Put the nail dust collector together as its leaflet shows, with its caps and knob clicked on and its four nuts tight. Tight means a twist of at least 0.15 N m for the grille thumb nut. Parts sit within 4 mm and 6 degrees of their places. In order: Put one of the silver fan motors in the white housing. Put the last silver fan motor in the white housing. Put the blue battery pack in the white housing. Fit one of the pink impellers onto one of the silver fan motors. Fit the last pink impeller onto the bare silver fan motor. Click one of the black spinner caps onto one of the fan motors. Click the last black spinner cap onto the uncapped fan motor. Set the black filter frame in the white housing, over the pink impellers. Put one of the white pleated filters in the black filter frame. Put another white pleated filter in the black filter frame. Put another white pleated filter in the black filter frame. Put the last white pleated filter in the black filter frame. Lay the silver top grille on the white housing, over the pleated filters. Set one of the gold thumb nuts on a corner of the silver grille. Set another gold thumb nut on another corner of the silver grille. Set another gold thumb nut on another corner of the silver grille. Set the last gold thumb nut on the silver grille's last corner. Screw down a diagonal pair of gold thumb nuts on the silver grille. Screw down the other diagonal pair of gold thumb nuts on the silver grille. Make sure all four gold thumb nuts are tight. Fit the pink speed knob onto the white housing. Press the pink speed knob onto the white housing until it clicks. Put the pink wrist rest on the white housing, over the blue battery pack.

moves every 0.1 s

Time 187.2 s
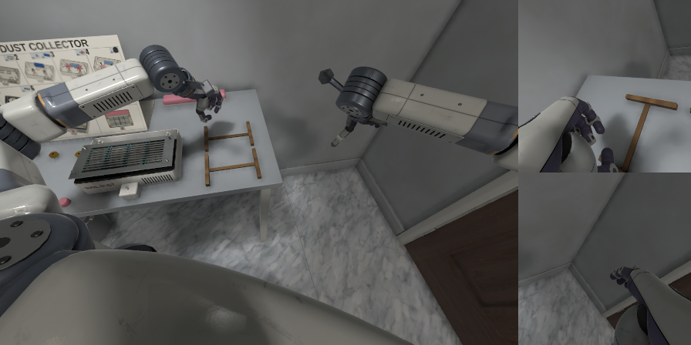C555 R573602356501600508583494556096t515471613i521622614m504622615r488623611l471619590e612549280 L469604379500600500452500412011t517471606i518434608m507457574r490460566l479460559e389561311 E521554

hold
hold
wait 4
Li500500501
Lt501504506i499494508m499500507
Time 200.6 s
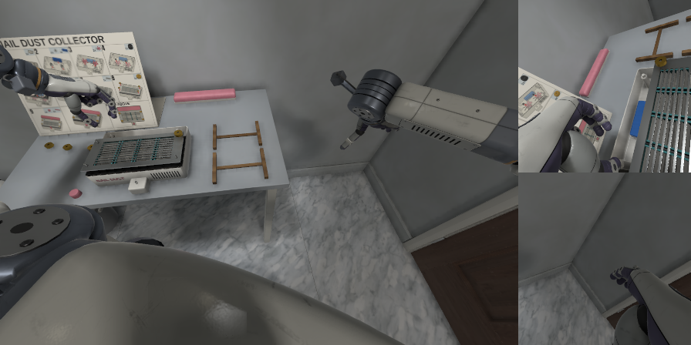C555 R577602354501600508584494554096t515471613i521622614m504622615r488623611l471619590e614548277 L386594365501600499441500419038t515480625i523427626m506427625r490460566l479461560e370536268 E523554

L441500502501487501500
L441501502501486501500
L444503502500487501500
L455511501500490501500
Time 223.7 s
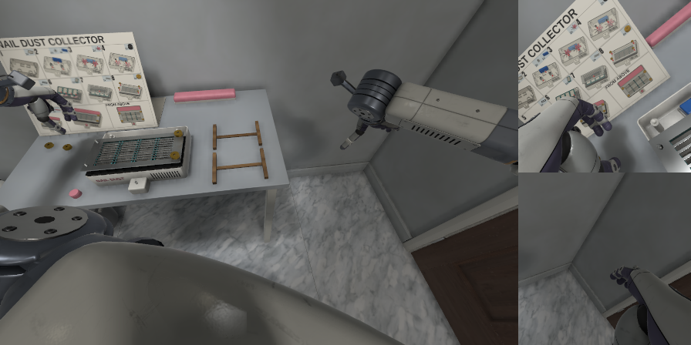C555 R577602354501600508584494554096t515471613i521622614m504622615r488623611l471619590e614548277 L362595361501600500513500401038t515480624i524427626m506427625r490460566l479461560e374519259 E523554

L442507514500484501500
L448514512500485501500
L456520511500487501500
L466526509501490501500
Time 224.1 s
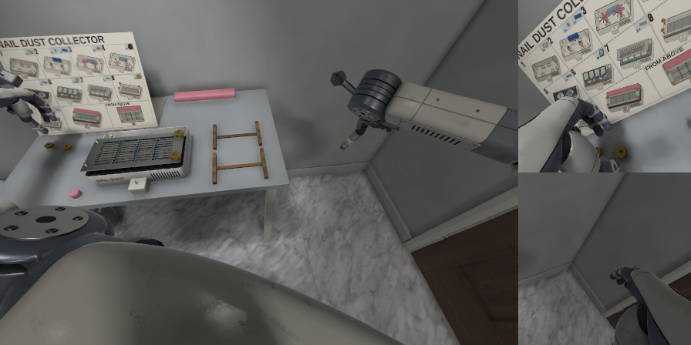C555 R577602354501600508584494554096t515471613i521622614m504622615r488623611l471619590e614548277 L344599365500600500530500405038t515480624i524427626m506427625r490460566l479461560e372525267 E523554

L475530507500493501500
L484533505500496501500
L490534503500497500500
L495531501
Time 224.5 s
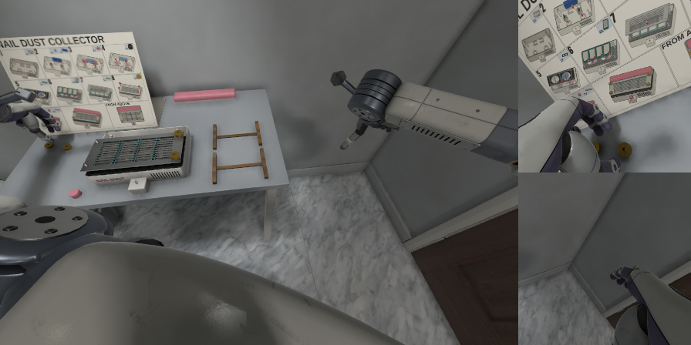C555 R577602354501600508584494554096t515471613i521622614m504622615r488623611l471619590e614548277 L336612367500600500537500407038t515480624i524427626m506427625r490460566l479461560e372532273 E523554

L498524500
L500513500
L500505500
hold
hold
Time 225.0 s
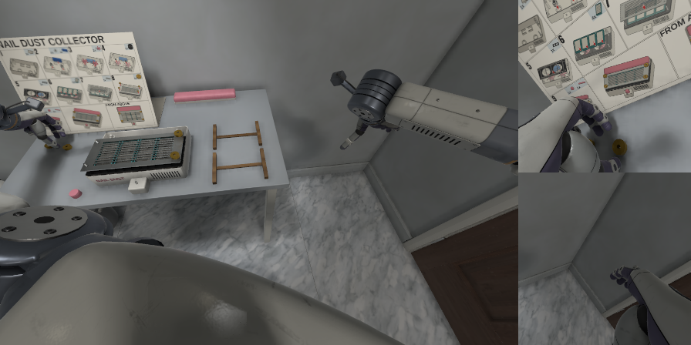C555 R577602354501600508584494554096t515471613i521622614m504622615r488623611l471619590e614548277 L336618367500600500538500407038t515480624i524427626m506427625r490460566l479461560e371535275 E523554

L500506500500500501500
L501512500
L501516500
L501515500
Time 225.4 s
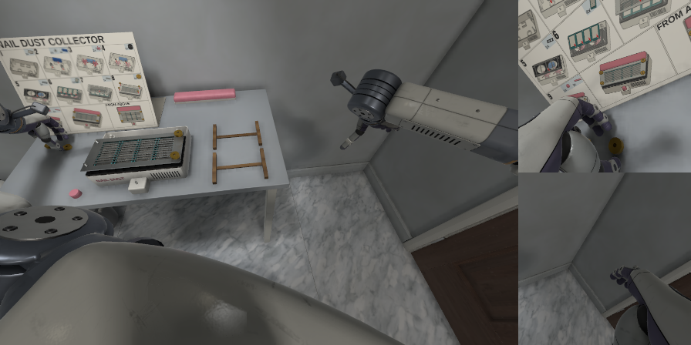C555 R577602354501600508584494554096t515471613i521622614m504622615r488623611l471619590e614548277 L336622367499600500538500407038t515480624i524427626m506427625r490460566l479461560e371536277 E523554

L500514500
L500511501
L500507500
hold
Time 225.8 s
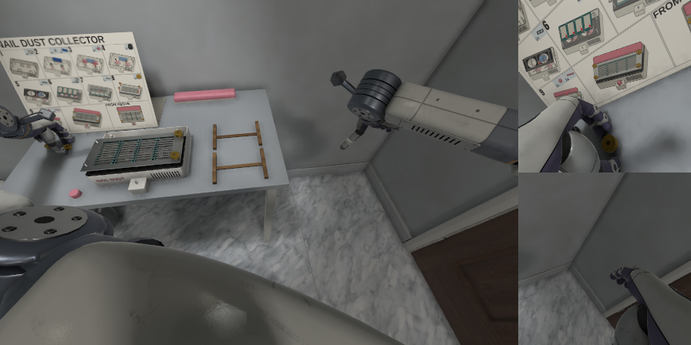C555 R577602354501600508584494554096t515471613i521622614m504622615r488623611l471619590e614548277 L336626367499600500538500407038t515480624i524427626m506427625r490460566l479461560e372538278 E523554

hold
Lt500494500i500506500m501505501
Lt500488500i500512500m501511501
Lt500488500i500513500m500512500
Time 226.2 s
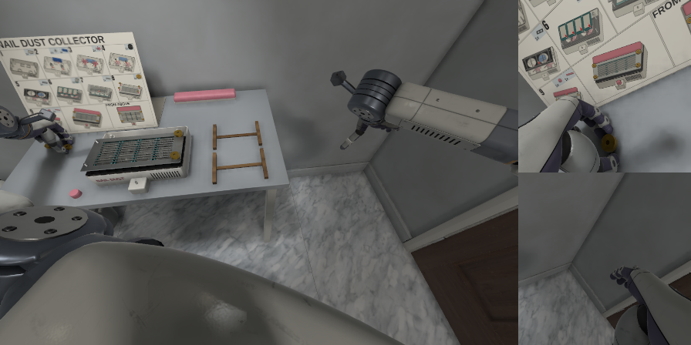C555 R577602354501600508584494554096t515471613i521622614m504622615r488623611l471619590e613548277 L336626367499600500538500407023t515472625i524435626m507434626r490460566l479461560e372538278 E523554

Lt500497499i500502499m500502499
Lt501493498i499503499m500503498r500500498l500500499
Lt501487496i499505498m500505497r500500497l501500497
Lt501489497
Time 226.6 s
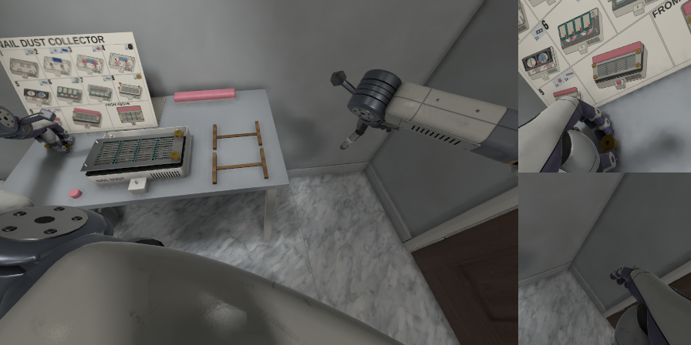C555 R577602354501600508584494554096t515471613i521622614m504622615r488623611l471619590e614548277 L336626367499600500538500407018t515469624i524437625m507436625r490460564l479461558e372538278 E523554

Lt500492498m499505499r500500497l501499497
Lr500500497l501499497
hold
Lr500500497l500500498
hold
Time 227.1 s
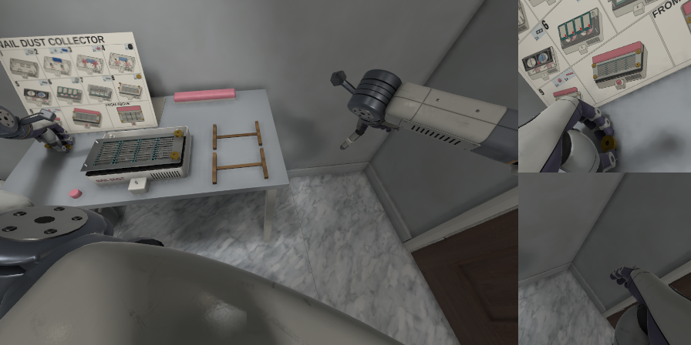C555 R577602354501600508584494554096t515471613i521622614m504622615r488623611l471619590e614548277 L336626367499600500538500407018t515469624i524437625m506436625r490460560l479460554e372538278 E523554

L500495500r500499497l500500498
L500485500
L502470498500499500500
L506456495500497500500i499504499r500499498l500499499
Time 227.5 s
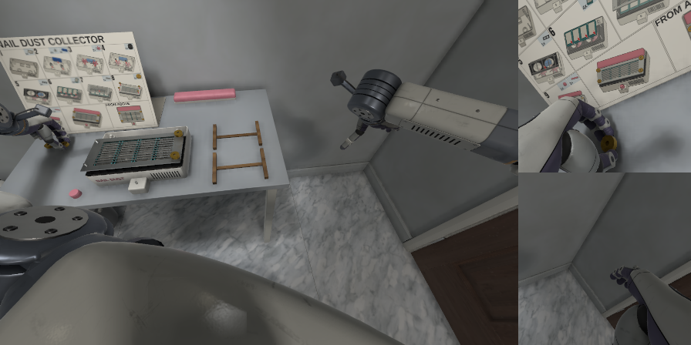C555 R577602354501600508584494554096t515471613i521622614m504622615r488623611l471619590e614548277 L337621367499600500538500407018t515469624i524437625m506436625r490459558l479460552e372535276 E523554

L515451489500494500500e507457482
L525453482500490500500e514445482
L534462476500486500500t501490498i499506499m500505498r499498499l500499499
L540474472500484500500t501489497i499506498m500506497
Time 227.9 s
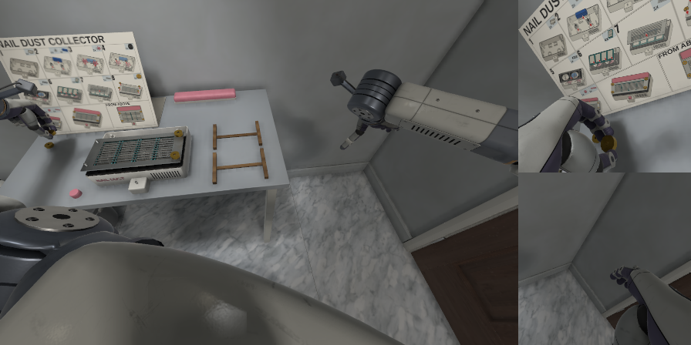C555 R577602354501600508584494554096t515471613i521622614m504622615r488623611l471619590e614548277 L345603361499600500549501413018t515469624i523437625m506436625r490458556l478459551e377515270 E523554

L545485469500483499500t501488497e524452489
L548494467500482499500t501487496i499508498m500507498e514472481
L548498466500480499500i499507498
L548501465500479499500
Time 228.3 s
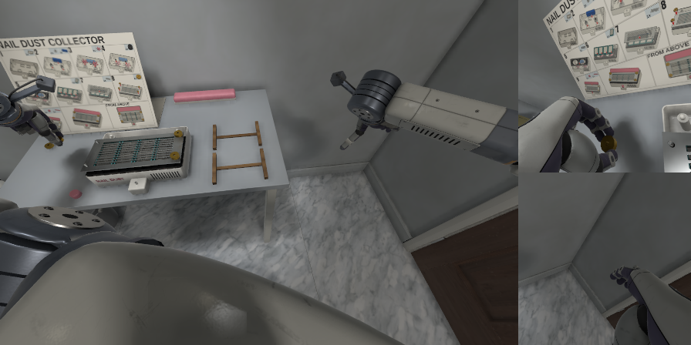C555 R577602354501600508584494554096t515471613i521622614m504622615r488623611l471619590e614549277 L363599348499600500568501427017t515469624i523438625m506437625r490457556l478458551e384501264 E523554

L546502468500480499500
L541505471500483500500
L532507477500487500500
L521509484500490499500
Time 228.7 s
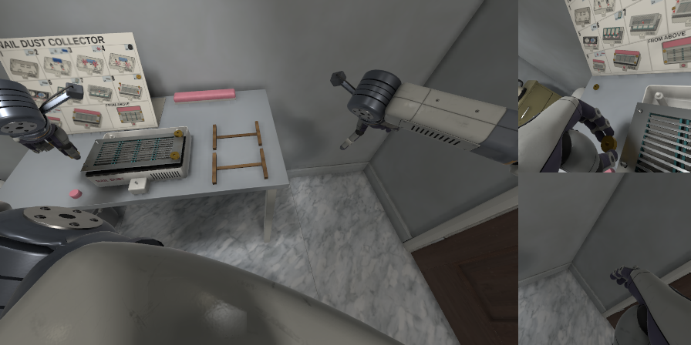C555 R577602354501600508584494554096t515471613i521622614m504622615r488623611l471619590e613549277 L379601336498600500583502445017t515469624i523438625m506437625r490457556l478458551e384500260 E523554

L513509490500494499500t500488497
L506506496t500491498i500505499m500505498
L503503499499499500500
hold
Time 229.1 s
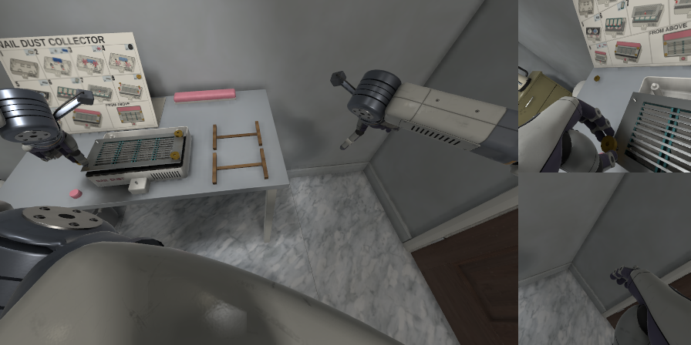C555 R577602354501600508584494554096t515471613i521622614m504622615r488623611l471619590e614549277 L383603334499600500586501449017t514470624i524438625m506437625r490457556l478458551e384501261 E523554

hold
L499501499499500499500
L499502498498500498500
L499503498
